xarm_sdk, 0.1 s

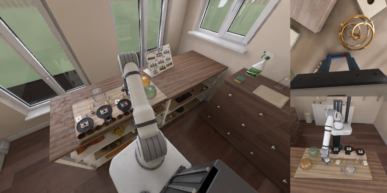R 619 -220 26, 1 0 -100, 85 52 0, 43. Base. Head -40 49. Camera -17 100 791, 50 -42 -76, -64 -77 0
arm.set_servo_cartesian([619.3, -219.7, 26.1, 179.8, 0.4, 121.5])
arm.set_gripper_position(334)
base.move(0.0, 0.0, 0.0)
head.move(-40.0, 49.1)

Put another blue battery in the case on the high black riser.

arm.set_servo_cartesian([619.2, -220.1, 42.7, 179.8, 0.4, 121.5])
arm.set_gripper_position(249)
base.move(-0.1, 0.0, 0.0)
